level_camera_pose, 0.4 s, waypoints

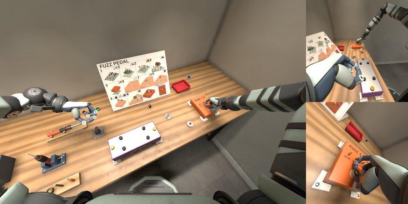R 355 599 422, 1 100 0, -9 0 100, 4, tips 5 28 91, 24 50 92, 5 38 59, -8 34 54. L -242 414 226, 51 66 -56, -75 1 -66, 0, tips 14 -34 90, 16 -42 92, 5 -37 56, -8 -35 50. Base. Head 0 52. Camera 646, 0 78 62, 100 0 0
R589650355501600500491500600004t500500500i500500500m500500500r500500500 L440603307551566444425501434000t500500500i500500500m500500500r500500500 B500500500 E500500

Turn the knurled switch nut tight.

R589650355500600500491500600000t510502498i493498498 L440603307551566444425502434000t501497498i501503498
